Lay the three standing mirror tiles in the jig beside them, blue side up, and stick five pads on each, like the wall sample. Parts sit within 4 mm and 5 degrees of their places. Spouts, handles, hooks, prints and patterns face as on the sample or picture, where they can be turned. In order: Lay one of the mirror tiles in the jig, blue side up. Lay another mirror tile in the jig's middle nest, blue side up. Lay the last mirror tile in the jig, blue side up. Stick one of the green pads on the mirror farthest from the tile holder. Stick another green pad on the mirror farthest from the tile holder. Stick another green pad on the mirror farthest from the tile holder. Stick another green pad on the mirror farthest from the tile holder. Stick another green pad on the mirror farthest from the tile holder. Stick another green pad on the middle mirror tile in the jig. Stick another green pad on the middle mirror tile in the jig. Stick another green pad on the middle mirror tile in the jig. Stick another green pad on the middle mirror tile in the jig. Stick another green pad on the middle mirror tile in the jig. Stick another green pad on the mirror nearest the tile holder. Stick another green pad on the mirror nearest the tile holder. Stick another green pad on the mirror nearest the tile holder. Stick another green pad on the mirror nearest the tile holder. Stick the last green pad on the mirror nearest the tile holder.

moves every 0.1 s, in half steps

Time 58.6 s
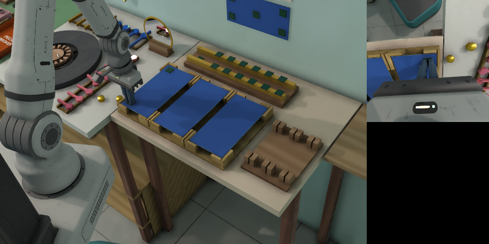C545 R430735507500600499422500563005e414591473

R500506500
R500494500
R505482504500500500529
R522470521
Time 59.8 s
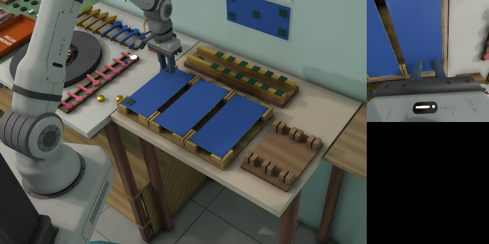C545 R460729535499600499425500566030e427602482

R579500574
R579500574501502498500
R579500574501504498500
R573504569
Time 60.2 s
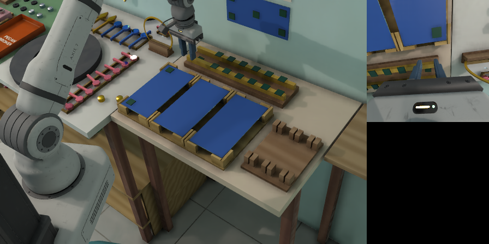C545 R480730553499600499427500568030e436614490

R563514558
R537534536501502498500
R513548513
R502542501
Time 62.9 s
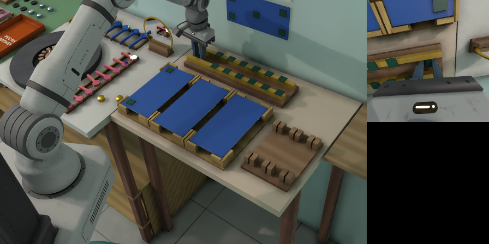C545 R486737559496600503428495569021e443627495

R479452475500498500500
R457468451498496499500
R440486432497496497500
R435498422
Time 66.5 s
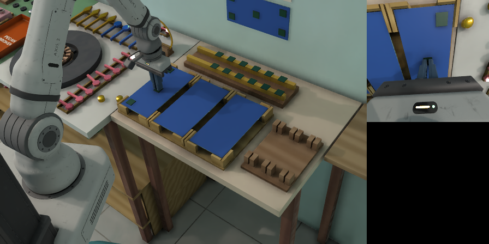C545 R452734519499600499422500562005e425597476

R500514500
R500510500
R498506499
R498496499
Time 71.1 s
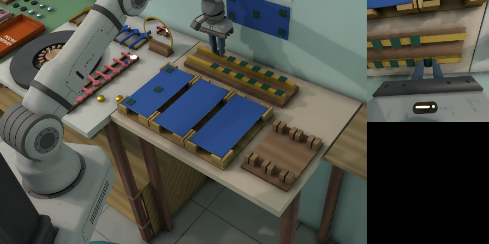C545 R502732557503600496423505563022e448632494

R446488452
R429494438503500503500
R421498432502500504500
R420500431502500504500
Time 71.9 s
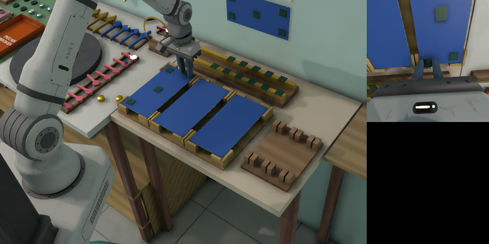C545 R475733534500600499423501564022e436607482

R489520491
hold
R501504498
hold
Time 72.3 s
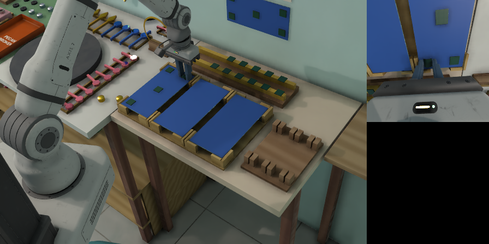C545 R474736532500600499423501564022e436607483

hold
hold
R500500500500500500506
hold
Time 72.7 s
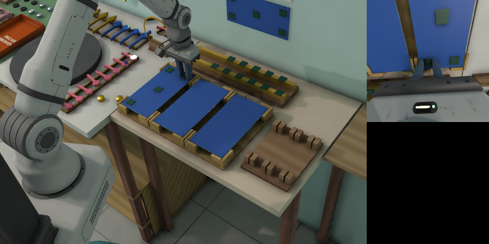C545 R474736532500600499423501564022e436608483

hold
hold
hold
hold
R500496500
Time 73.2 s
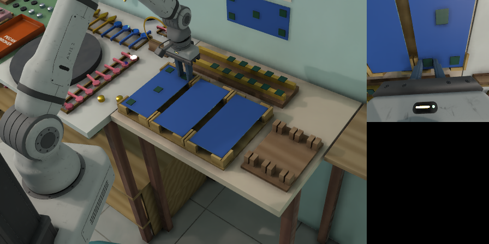C545 R474736532500600499423501564028e436608483

R500490500502500501500
R501488498
hold
R500498500
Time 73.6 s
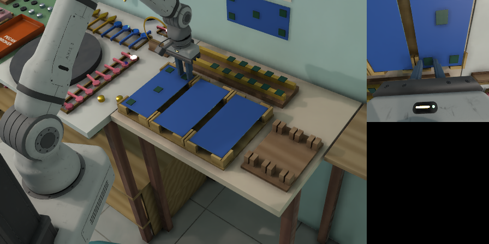C545 R474734532499600500423500564028e436607482

hold
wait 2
R499498502500500500480
hold
hold
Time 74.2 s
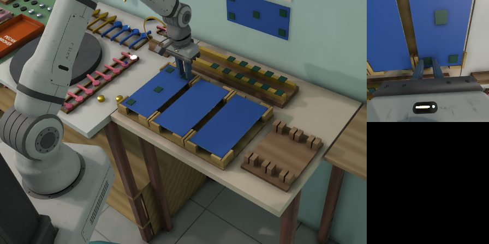C545 R474734533499600500423500564018e436607482

R500504500
R500510500
R500514500
hold
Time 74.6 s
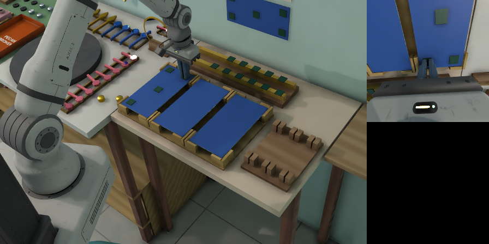C545 R474735533499600500423500564005e436607482

hold
R500498500
R503488500498500499528
R518472507
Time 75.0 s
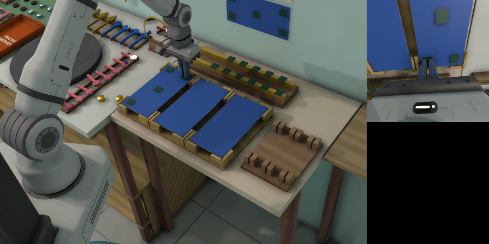C545 R475734533500600499423501564006e436607482

R535464514
R562476523
R578492531
R582502532
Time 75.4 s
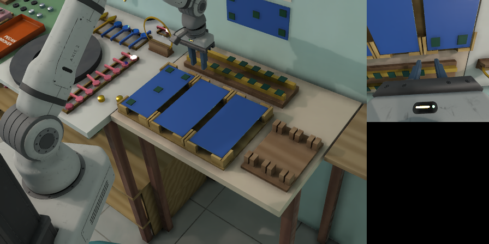C545 R489730538500600499423500564033e440611483

R573504527
R554514519
R534524513
R515526507
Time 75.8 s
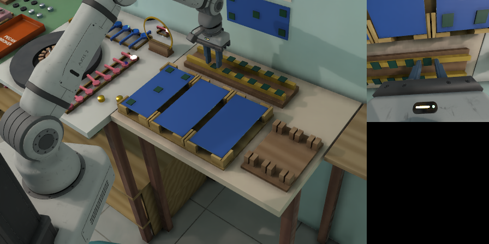C545 R499733542500600499423500564033e447620486

R506518502
R500508500
R500502500
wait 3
R500502500500500500488
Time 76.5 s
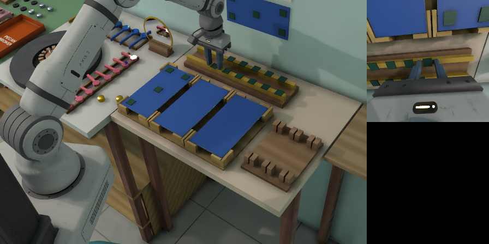C545 R499735542500600499423500564033e448622486

hold
hold
hold
hold
hold
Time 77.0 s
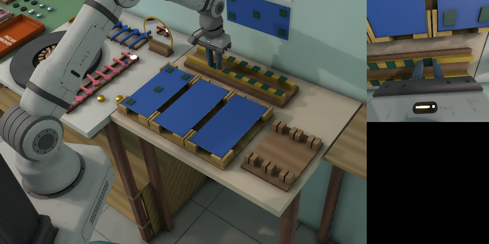C545 R499735542500600499423500564024e448622486

R500502500498500499500
R500500500495500493500
R500500500494500492500
hold
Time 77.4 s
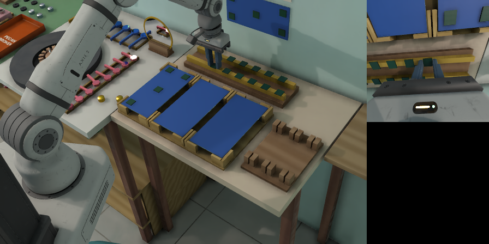C545 R499735542502600497423504564024e447621487

hold
hold
hold
hold
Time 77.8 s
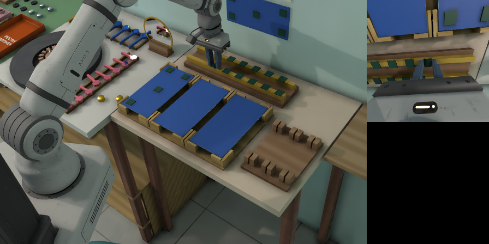C545 R499735542503600496423505564021e447621487

hold
hold
R500500500
hold
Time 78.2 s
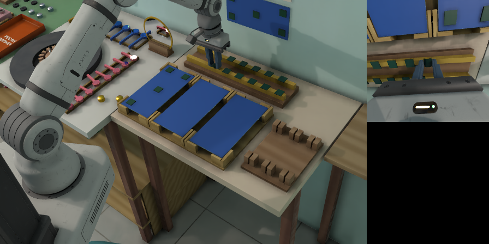C545 R499735542503600496423505563021e447621487

hold
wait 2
R498488499
R492478494
R469480474
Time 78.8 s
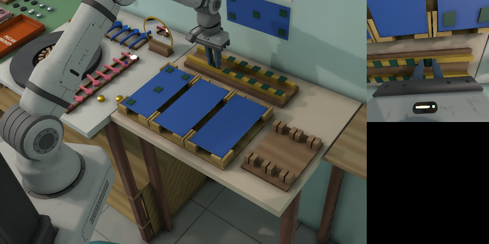C545 R499732542503600496423505563021e446619486

R445490454502500501500
R429494441
R423498433
R420500431500500503500
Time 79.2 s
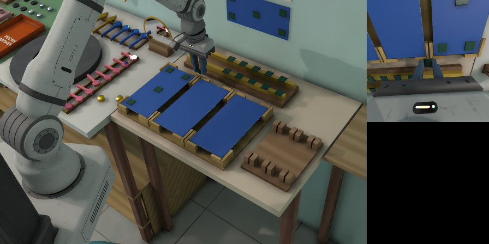C545 R485731530503600497423504563021e439607480

R419500432
R419498432500500503500
R419498432
R419500432500500503500
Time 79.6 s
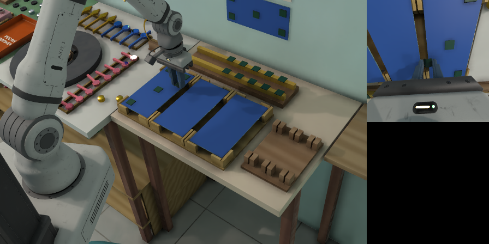C545 R467731515502600498423503563021e431597472

R419500432
R421500432502500501500
R425502437502500501500
R439510449500500503500
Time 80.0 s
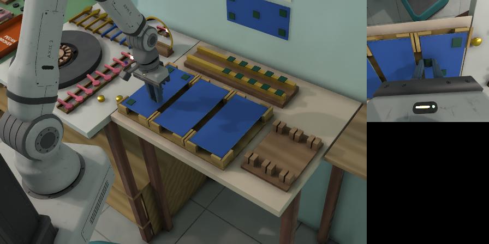C545 R450731501501600499423501563021e423590466

R457520464
R477524481
R489520491
R497512497
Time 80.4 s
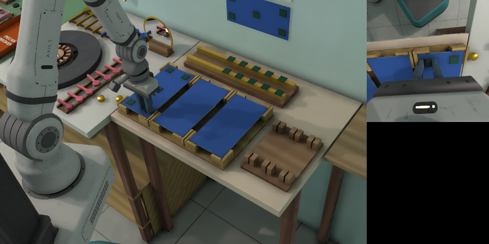C545 R443735495500600499423501563021e422590467

hold
hold
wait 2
R500498500500500500506
hold
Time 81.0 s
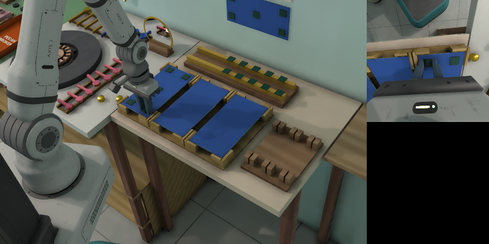C545 R443736495500600499423501564021e423590467

hold
hold
R502496501
R503490500502500501500
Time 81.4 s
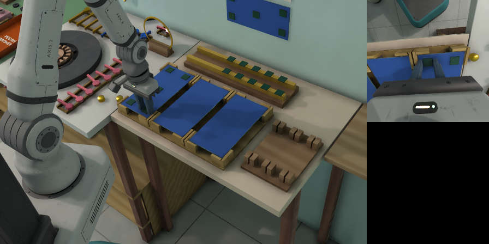C545 R444735495500600499423501563027e422590467

R501488498
hold
R500498500
hold
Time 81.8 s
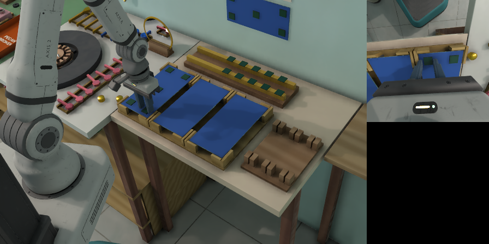C545 R444734495499600500423500564027e422589465

hold
hold
R499500502500500500480
hold
hold
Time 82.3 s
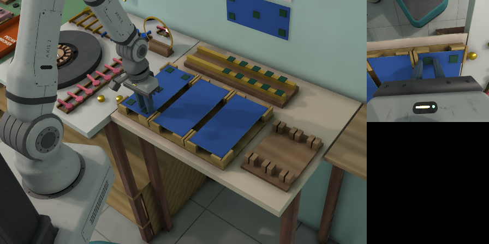C545 R444734496499600500423500564027e422589465

R500504500
R500510500
R500514500
hold
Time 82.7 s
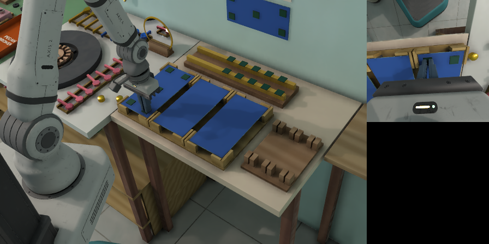C545 R444735496499600500423500564005e423590466

hold
R500496500
R503484503500500500529
R520472514
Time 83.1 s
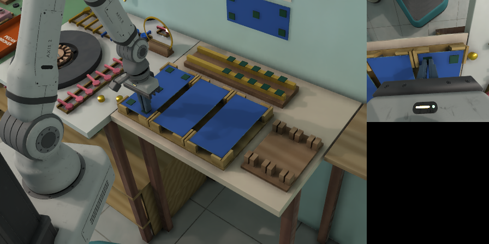C545 R444734496499600499423500564005e422589465

R540468531
R561480548
R576494558
R581500562
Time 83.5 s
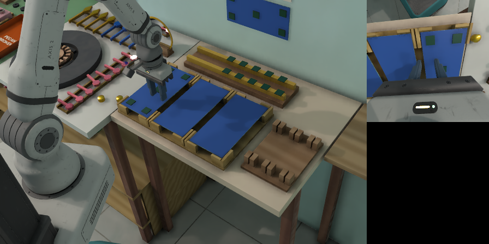C545 R454729504499600500423500564033e426591467

R581500562
R581498562
R581500562
R582500564
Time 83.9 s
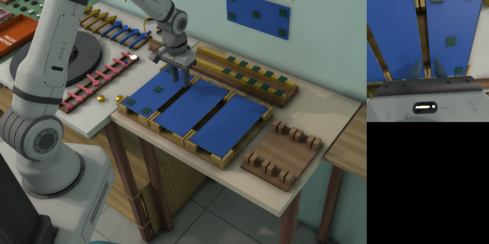C545 R474729519499600499423500564034e434599473

R582500564
R581498562
R581500562
R581500562
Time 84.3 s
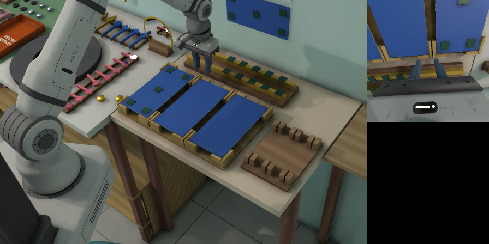C545 R489729531499600499423500564034e443611480

R581500562
R578498563
R572502557
R557512545
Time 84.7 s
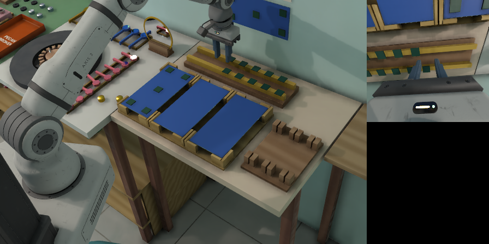C545 R508730546499600499423500564034e452626487

R540524531
R520524514
R506520505
hold
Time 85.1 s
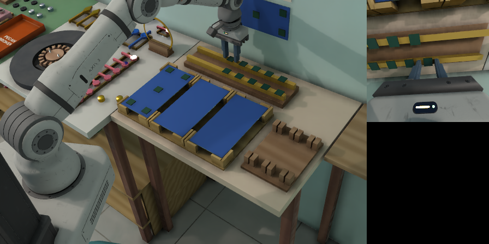C545 R514735550499600499423500564034e455635490

R500502500
hold
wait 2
R500500500500500500488
hold
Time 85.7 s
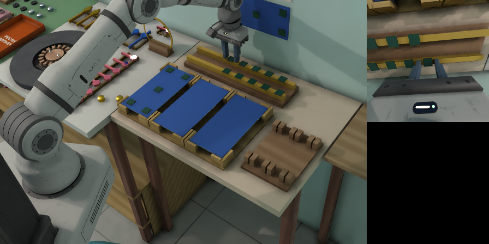C545 R514735550499600499423500564031e455635490

hold
hold
R500500500497500497497
R500500500495500493500
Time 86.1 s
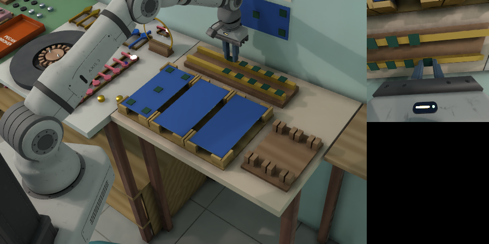C545 R514735550500600499423501564024e455636490

R500498500495500493500
hold
R500500500
hold
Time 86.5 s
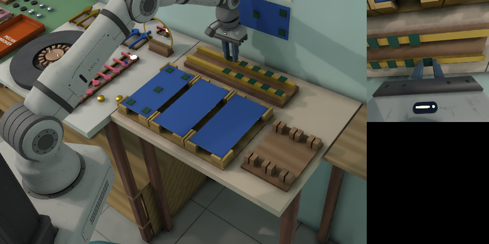C545 R514735550503600497423504564024e454635491

hold
R500500500498500499500
hold
hold
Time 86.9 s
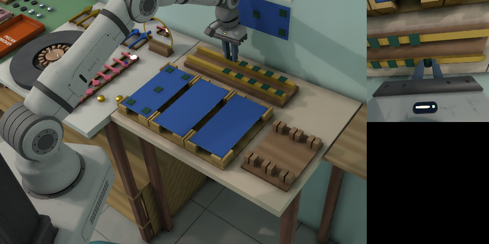C545 R514735550503600496423505564021e454635491

hold
R498488499
R494478492
R473478470502500501500
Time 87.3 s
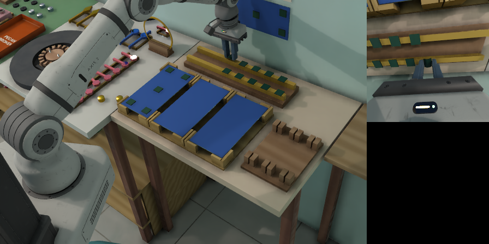C545 R513733549503600496423505564021e453633490

R452488445
R438494430503500503500
R432498422
R430500421502500504500
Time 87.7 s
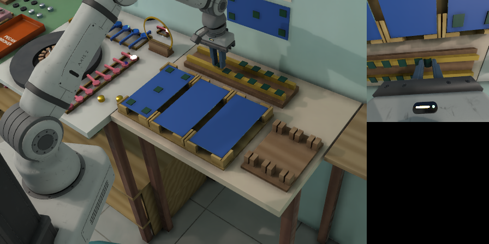C545 R503731538502600498423503564021e448616482

R435502425502500504500
R446510440
R460520454500500503500
R478524476
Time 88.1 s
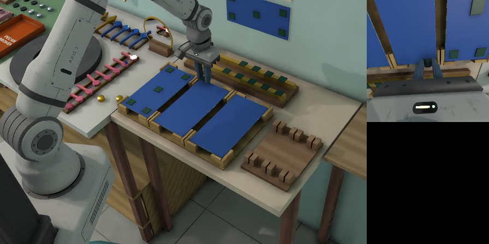C545 R489733522500600499423501564021e443607476

R492520491
R497512497
hold
hold
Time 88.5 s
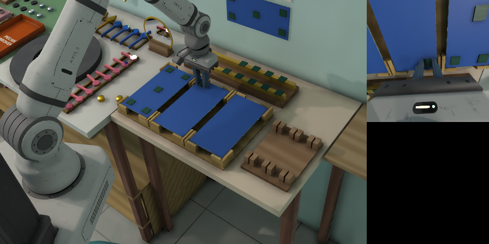C545 R488736521500600499423500564021e444608476

hold
hold
R500498500500500500507
hold
R500500500
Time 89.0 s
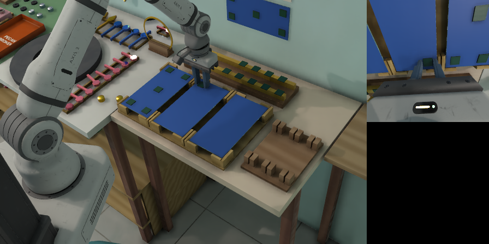C545 R488736521500600499423500564028e444608476

hold
R502496501
R502488501
R500488500
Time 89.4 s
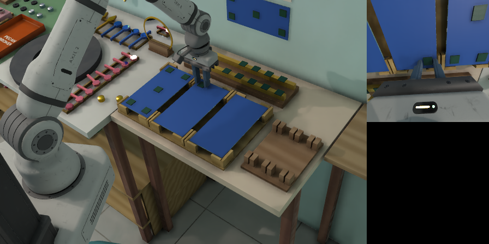C545 R488734521500600499423500564028e443607476

hold
R500498500
hold
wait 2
R500498500500500500480
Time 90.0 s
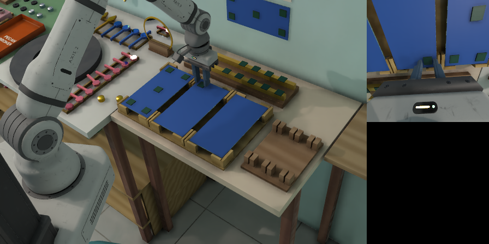C545 R488734521500600499423500564028e443607476

R498498499
R498500499
R500504500
R501510498
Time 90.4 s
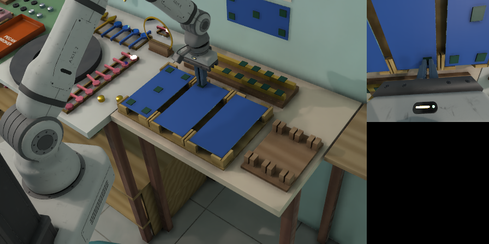C545 R488734521500600499423500564006e443607476

R501514498
hold
R500504500
R500494500
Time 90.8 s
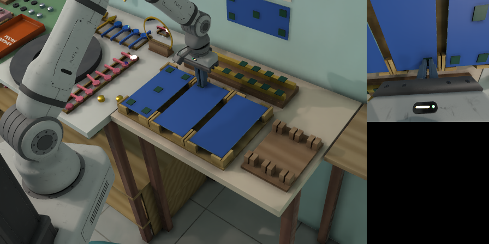C545 R488735521500600499423500564006e444608476

R503480503500500500528
R526470516
R551470532
R571482546
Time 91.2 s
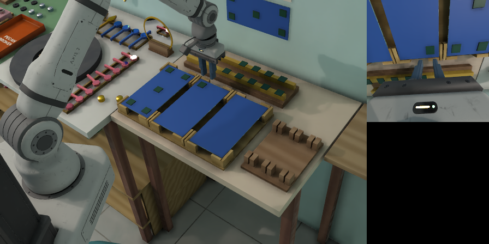C545 R496730526500600499423500563030e444608476

R580496551
R568512544
R550522531
R526524516
